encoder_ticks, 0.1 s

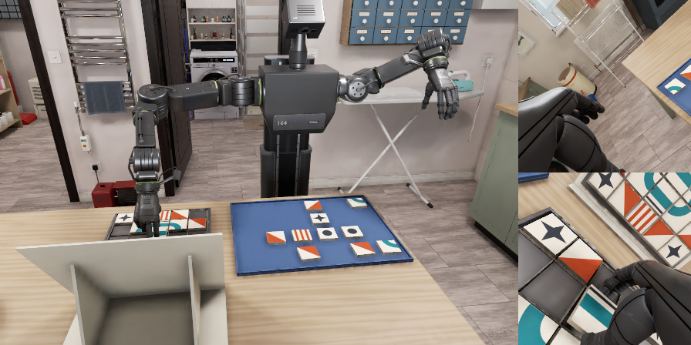R joints 93 77 -111 86 86 -43 11, 516 -480 895, -14 0 -99, 99 0 -14, 46, tips 13 10 104, 20 68 105, 5 68 105, -9 36 47, -18 35 42. L joints 9 112 17 124 100 -70 41, 417 323 1187, 0 0 -100, -100 -1 0, 81, tips 13 10 103, 18 -89 104, 3 -90 105, -11 -90 102, -24 -88 86. Torso joints 718. Base. Camera 1355 -296 1475, -89 11 -44, 12 99 0
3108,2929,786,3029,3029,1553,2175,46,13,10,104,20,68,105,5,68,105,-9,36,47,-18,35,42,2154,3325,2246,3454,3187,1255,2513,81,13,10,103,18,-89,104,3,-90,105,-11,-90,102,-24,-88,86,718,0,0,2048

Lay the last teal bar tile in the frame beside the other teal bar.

3101,2928,784,3027,3028,1563,2176,31,13,22,103,19,61,104,5,62,104,-9,36,46,-18,35,42,2155,3325,2246,3455,3187,1255,2513,81,13,10,103,18,-89,104,3,-90,105,-11,-90,102,-24,-88,86,718,0,0,2048
